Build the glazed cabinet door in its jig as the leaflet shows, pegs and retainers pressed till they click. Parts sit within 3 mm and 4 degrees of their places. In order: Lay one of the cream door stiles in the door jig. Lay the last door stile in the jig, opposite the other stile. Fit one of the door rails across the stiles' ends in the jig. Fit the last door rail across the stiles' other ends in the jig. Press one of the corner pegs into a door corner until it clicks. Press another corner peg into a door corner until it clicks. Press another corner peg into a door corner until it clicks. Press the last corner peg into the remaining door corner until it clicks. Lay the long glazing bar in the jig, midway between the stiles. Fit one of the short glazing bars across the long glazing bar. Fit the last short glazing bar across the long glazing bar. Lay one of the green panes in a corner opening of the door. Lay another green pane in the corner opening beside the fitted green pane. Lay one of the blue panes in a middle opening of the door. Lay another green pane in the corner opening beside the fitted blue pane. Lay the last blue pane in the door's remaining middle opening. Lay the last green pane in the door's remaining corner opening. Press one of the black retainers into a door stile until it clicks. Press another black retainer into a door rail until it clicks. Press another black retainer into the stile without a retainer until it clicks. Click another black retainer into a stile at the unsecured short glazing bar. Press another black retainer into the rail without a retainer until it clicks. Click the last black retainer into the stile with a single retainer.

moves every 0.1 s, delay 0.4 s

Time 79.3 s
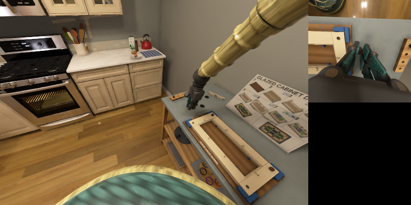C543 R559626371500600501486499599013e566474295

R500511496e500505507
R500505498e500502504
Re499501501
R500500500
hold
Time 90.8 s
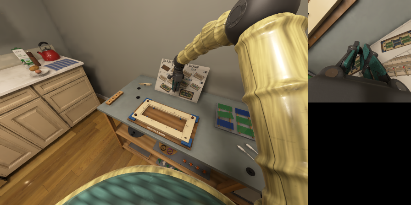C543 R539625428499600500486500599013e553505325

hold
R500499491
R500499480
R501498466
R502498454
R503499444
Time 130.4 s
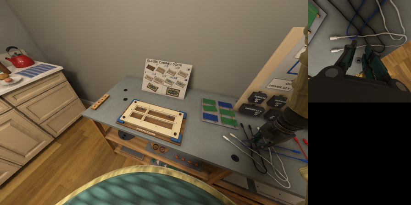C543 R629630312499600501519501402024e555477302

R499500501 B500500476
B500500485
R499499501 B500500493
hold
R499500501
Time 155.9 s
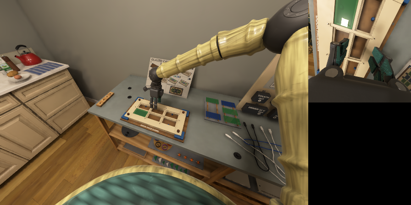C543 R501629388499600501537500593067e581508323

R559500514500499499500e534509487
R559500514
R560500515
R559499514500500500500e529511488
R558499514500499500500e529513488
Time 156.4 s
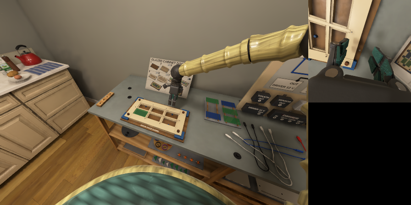C543 R537629397499600501537500593067e606513315

R559500515e526513489
R559500515e523513490
R559500514e521513491
R559500514e519514492
R559501515e516515494
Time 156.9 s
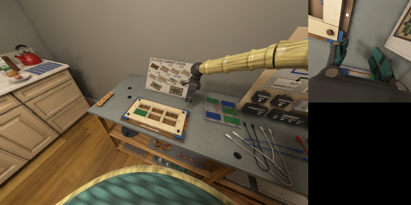C543 R566629404499600500536500593067e619518310

R557503514500499499500e514517496
R554507514e512518498
R546513511e510519500
R534517509
R520518505
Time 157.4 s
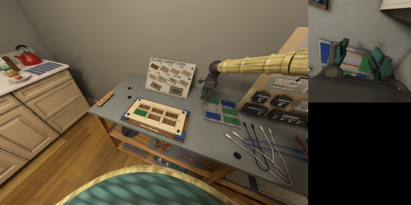C543 R599629412499600500535500594067e631526305

R508514503
R502510501
hold
hold
hold
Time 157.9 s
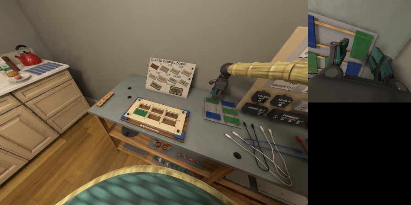C543 R622637417499600500535500594067e635537306

R499505500
R498510500
R499512500
R499511500501500500500
R499509500
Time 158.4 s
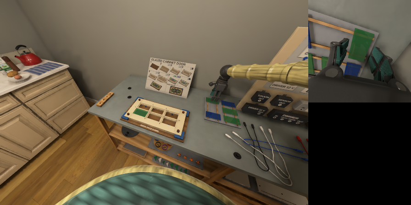C543 R622640418500600500534500594067e635538307

R499506500
hold
hold
R500499499500500500478
hold
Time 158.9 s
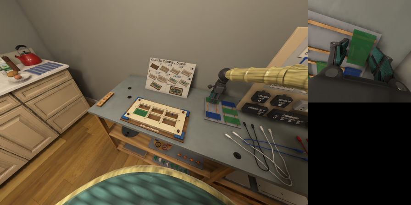C543 R622645418500600501534499594067e635540308

R500500500
hold
hold
hold
R499491500
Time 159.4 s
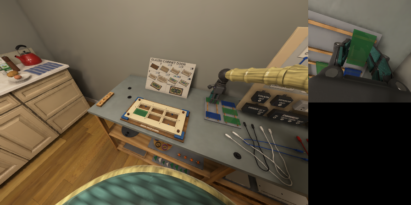C543 R622645418500600501534499594057e635540308

R497482500
R486471498e499485494
R473466495e496480495
R457470494e490476498
R444481492e485478502
R438491491499501500500e481482507
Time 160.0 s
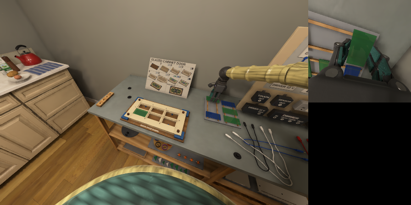C543 R621640418500600501535499594057e635538307

R437496491e479484509
R437499490e478486511
R437499491e477488512
R437499491500501501500e474489513
R437500491e472489513
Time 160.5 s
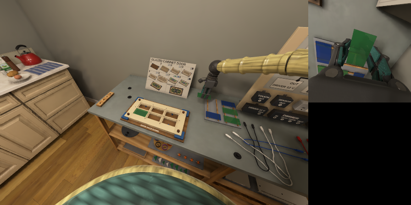C543 R591629413500600501535499594057e626525308

R437500490e471491514
R438499491e469491514
R437500491e467492515
R436500490500501500500e465493515
R437500490e463494514
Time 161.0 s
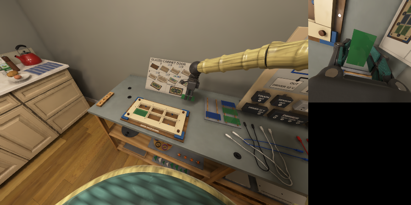C543 R560629409500600501536499593057e615519314

R437499491e462495513
R438499491e461496513
R437500491e459497513
R437501491500501501500e458499512
R438503491e457501511
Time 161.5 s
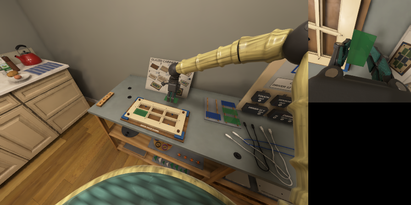C543 R525629403500600501537499593057e596515322

R441507491e458505511
R447512492e461508511
R462518495e470511510
R476520496e480512508
R489517498e490510506
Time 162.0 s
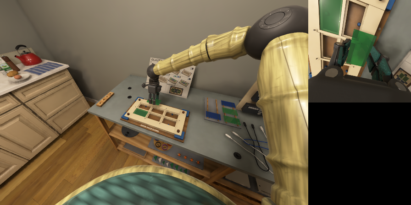C543 R488631398500600501538500593057e568514330

R496510499e496505503
R499505500e499503502
Re500502501
hold
hold
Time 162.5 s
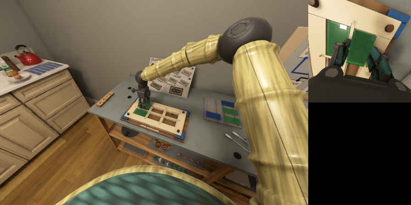C543 R476639396499600501538500593057e558520333

hold
hold
R501500500
hold
hold
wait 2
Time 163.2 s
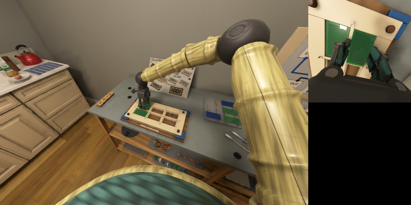C543 R476640396499600501538500593057e558520333

R500501500
R500503500
R500503499
R500503499
R500502500
R500502500
hold
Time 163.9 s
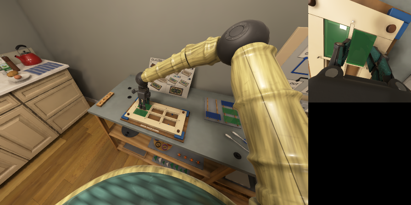C543 R476641396499600501538500593057e558520334

R500500500
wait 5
R500500500500500500510
hold
hold
hold
hold
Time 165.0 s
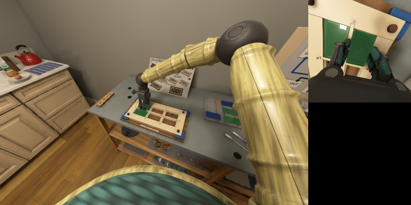C543 R476642396499600501538500593057e558521334

R500495500
R501488500
R510480500500501500500
R523474501500502500500
R538476503500506500500
R551483503500512500500e536484486
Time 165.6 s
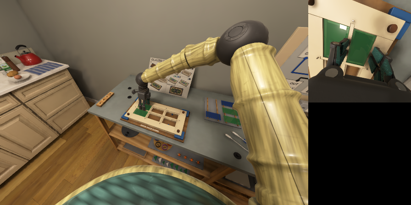C543 R476640396499600501538500593067e558519333

R557490504500519500500e537486485
R559495504500525500500e532487485
R557498504500529499500
R553499503499531499500
R551500503499533500500
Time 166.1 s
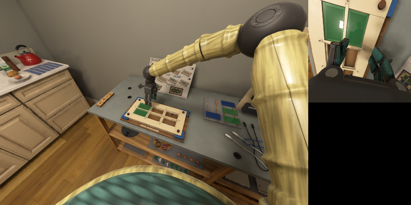C543 R492630397499600501547499588067e569512328

R551500503500533500500e517489487
R551500503500532499500e515491488
R550499503500532499500e513491488
R549499504500532499500
R549499504500532500500
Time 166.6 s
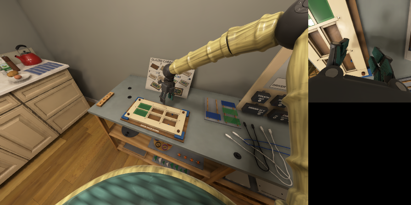C543 R525629400499600501589500545067e585503318

R550499504500532500500
R550500503500532500500e511495492
R550500503500532499500e511497493
R551499503500533499500
R550499503500532500500
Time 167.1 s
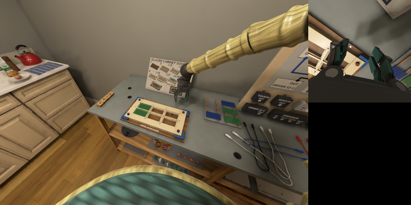C543 R552629402500600501599501486067e591499312

R549499503500532500500
R550499504500532499500
R550499504500532499500e507502498
R550500504500532499500e510504498
R550500503500532500500
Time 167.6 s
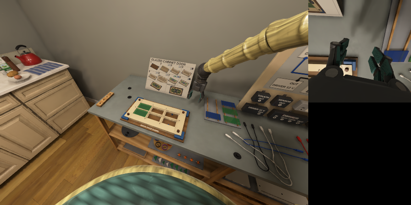C543 R580629403499600500573501431067e597498309

R550500503501532500500
R551499503501532499500
R554500504500530499500
R557502504500527500500e515516503
R557507504500522500500e519520503
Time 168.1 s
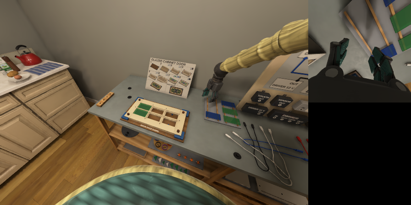C543 R607629406499600500520500402067e601500309

R552511503500515499500e520522504
R540515503500508499500e517521504
R525518502
R513517501501500499500
R505513501501500499500
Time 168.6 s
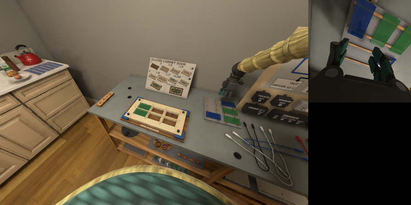C543 R634630407499600500473500404067e607507310

R501506500
hold
hold
hold
R499505500
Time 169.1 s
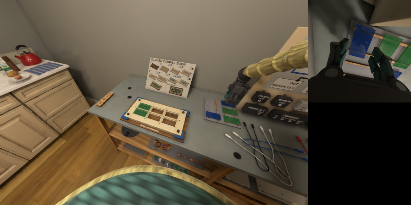C543 R648639409500600501466501406067e613516313

R499510500
R499512500
R499511500
R499508500
R500505500
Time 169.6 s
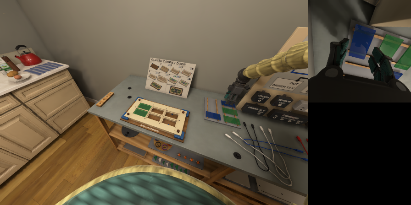C543 R648641408500600501466501406067e614517313

R500503500
hold
hold
R499499500500500500478
hold
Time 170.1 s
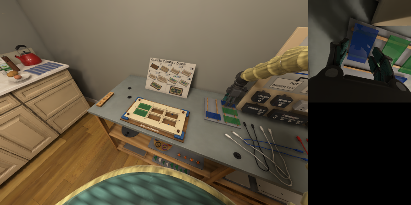C543 R648646408500600501466501406067e614520315

hold
hold
hold
hold
R500492500
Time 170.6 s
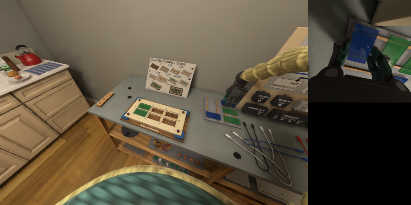C543 R647646409500600501466501406057e614520315

R498483500
R489472498
R477466496
R462470494e481470491
R448479493e475470493
R442489492e470474497
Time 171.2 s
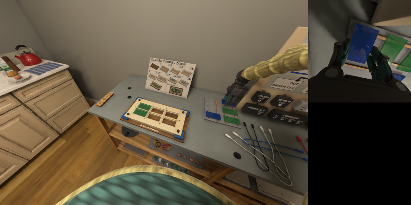C543 R647641408500600501466501406057e613518314

R440494492e468477500
R440498491e468480501
R440498491499501500500e467482501
R440500491e466485501
R440499492500501501500
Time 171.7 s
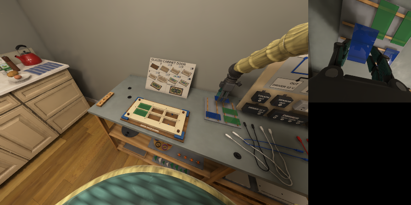C543 R622630405500600501466501406057e601502310

R440499492
R440499491
R439500491
R440500491500501500500e464491500
R441500492e466493499
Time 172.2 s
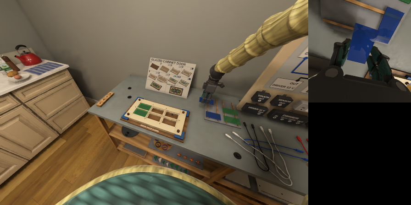C543 R587629400500600501464501407057e578491310

R441500492
R440499491
R440499492
R440500491500501501500e465498497
R441501491e481500499
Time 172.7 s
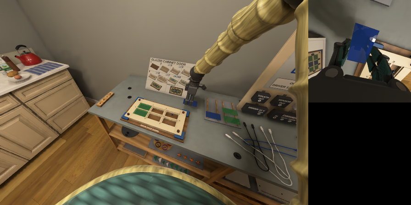C543 R554630395500600501464501407057e557486310

R441502492e493502502
R442503492e498506506
R445509493e499510510
R452514494e497514513
R466518495e500515514
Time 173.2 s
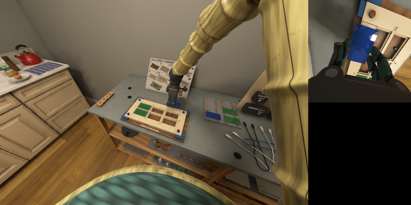C543 R521630390500600501463501407057e542485309

R480519496e504515514
R491515498e506513511
R497510499500500500500e507509508
R499505500
hold
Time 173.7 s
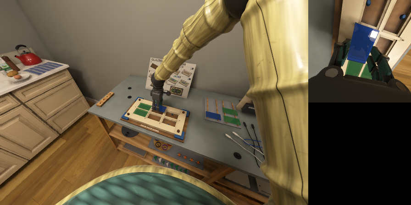C543 R499638387500600501463501407057e540492315

hold
hold
hold
R500501500
R500502500
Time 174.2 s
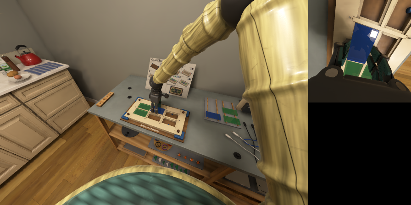C543 R498641387500600501463501407057e542494317

R500503500
R500503500
R500502500
R500501500
R500501500
hold
R500500500
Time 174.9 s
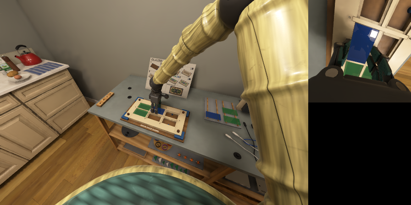C543 R498642387499600501463501407057e542495318

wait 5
R500500500500500500510
hold
hold
hold
hold
R501495500
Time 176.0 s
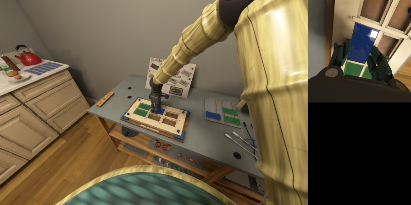C543 R498642387499600501463500407066e542495318

R503487500
R512478500500499500500
R526474499500497500500
R542477499500489500500e544487489
R554484500500480500500
